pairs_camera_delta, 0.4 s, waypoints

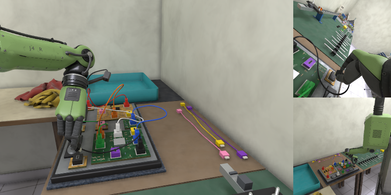R -182 113 494, -15 96 26, 19 28 -94, 7, tips 19 31 124, 16 62 125, 7 45 63, -10 43 55. Base. Camera 359, -1 -95 -32

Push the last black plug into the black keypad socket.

position x=-8 y=+14 z=+1 rotation rx=+1.1 ry=-3.4 rz=+0.7 grip=-7 thumb thumb_x=+0 thumb_y=+8 thumb_z=-2 index index_x=+1 index_y=-7 index_z=-2 middle middle_x=+0 middle_y=+0 middle_z=+0 ring ring_x=+0 ring_y=-1 ring_z=+0 | base forward=+0 left=+0 turn_left=+0.0
